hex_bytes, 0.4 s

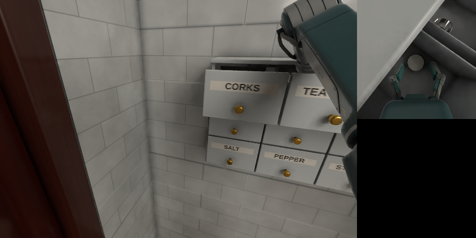R 341 105 367, 59 78 22, 34 0 -94, 52. Base. Head 5 23. Camera 1520, 0 39 92, 100 0 0

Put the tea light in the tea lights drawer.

85683A4AD8A88E372C41E800800800800800
